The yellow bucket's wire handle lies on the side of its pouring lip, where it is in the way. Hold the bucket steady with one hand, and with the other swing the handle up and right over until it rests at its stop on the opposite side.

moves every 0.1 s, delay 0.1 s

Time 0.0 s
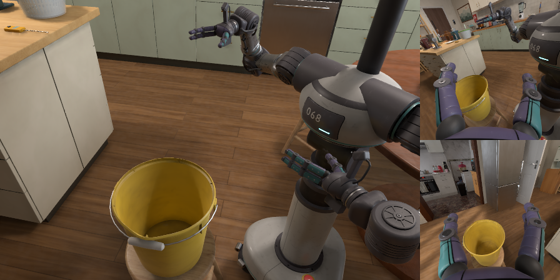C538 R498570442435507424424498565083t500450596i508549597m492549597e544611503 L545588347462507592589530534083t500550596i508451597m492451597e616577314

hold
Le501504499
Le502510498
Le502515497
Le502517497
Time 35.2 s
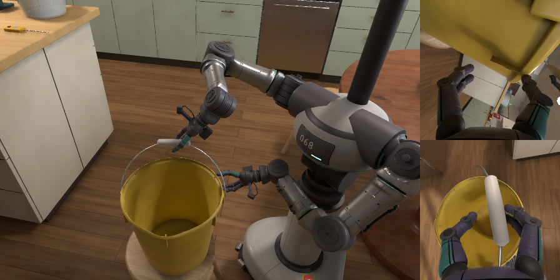C538 R480629406435576495512517598035t500477596i508524597m492522597e507593463 L512668408404529502471406482062t500547593i508474597m492474596e579660359

L497493496t500472501i500511498m500511499
L498491497t500471500i500513498m500513498
L502492500501500498500t500486501i500494500m500495500
L506495503t500493501i500498501m500499501
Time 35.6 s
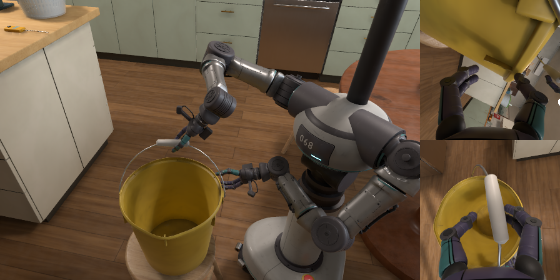C538 R479629406435576495512517598035t500477596i508524597m492522597e507593463 L511664407405531502469407482039t500535596i508484595m492484595e577658358

Ri500499500 L508503506t500490500i500491501m500492501
L508512506500500499500t500498500i500499501m500499501
L505524504500501499500t500496500
L500532501500501498500t500497500i500503500m500503500
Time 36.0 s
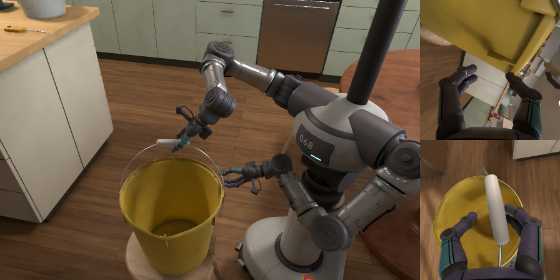C538 R479629406435576495512517598035t500477596i508524597m492522597e507593463 L514667409405532502468407481037t500526596i508477597m492478597e579660359

Ri500498500 L493535496500501498500t500488498i500510498m500511498
L487532491500501498500t500498500i500503500m500503500
L486524488t500496500i500503500m500503500
L487515488500501499500t500498500i500501500m500501500
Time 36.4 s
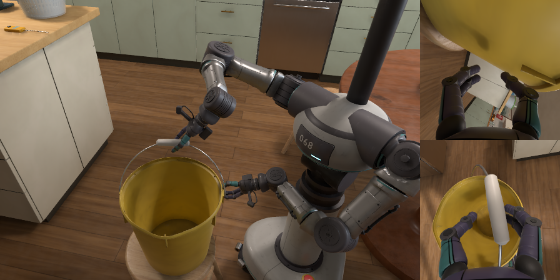C538 R479629406435576495512517598035t500477596i508523597m492522597e507593463 L511680407406535503465408482025t500519595i508483596m492484596e580661358

L490508491t500488497i500508498m500509498
L492503494t500498500i500502500m500503500
Ri500498500 L495500497t500499500m500501500
L497500499t500492498i500506499m500506499
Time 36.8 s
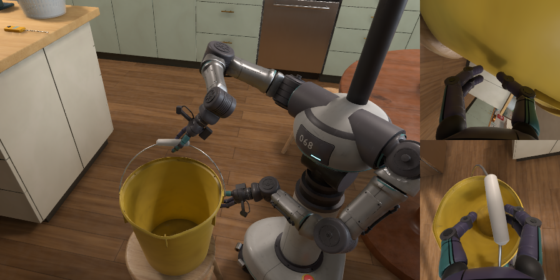C538 R479629406435576495512517598035t500477596i508523597m492522597e507593463 L507684404407536504464408482015t500514595i508487596m492488596e579660358

Lt500484494i500512496m500512496
Ri500499500 L499499500t500487495i500511497m500510497
Lt500507503i500495502m500494502
Li500491503m500490503
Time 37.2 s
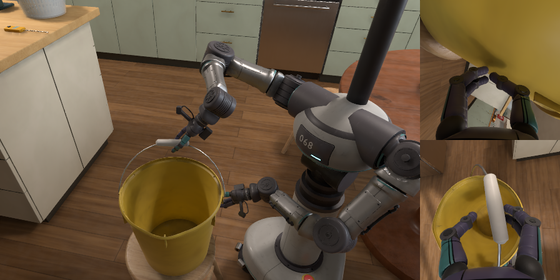C538 R479629406435576495512517598034t500477596i508523597m492522597e507593463 L506683404407535504464408482000t500502591i508495593m492496594e579660358

hold
L500500500
L497499498
R501501500t500498500i500502500m500502500 L494498497t500503500
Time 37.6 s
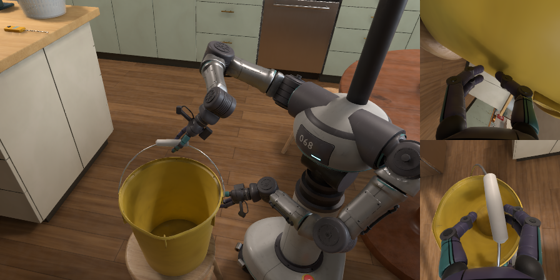C538 R479630406435576495512517598034t500477596i508522597m492522597e507593463 L506683404407536504464408482015t500513596i508486596m492486597e579660358

R503506503497498499500t500497500i500503500m500503500 L495498498t500504500
R505512508494497497500t500498500i500502500m500502500 L497500499
R504515513493499496500t500496500i500504500m500504500 Lt500503501
R501516515493500496500t500498500i500501500m500502500
